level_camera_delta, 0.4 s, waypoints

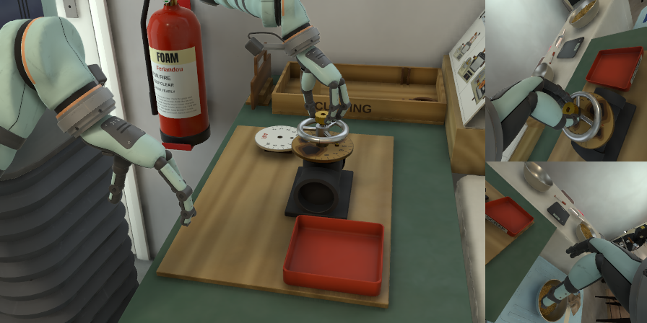R -125 363 525, 0 100 0, 93 0 -38, 81, tips 13 -10 103, 18 89 104, 3 90 105. L 118 420 857, -1 100 0, -78 -1 62, 20, tips 12 -22 104, 19 -54 106, 3 -56 105. Base. Camera 599, -2 51 86, 100 5 0

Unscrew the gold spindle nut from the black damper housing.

R500500500 L501500501501408500485t501488497i499510497m500506498 B500500500
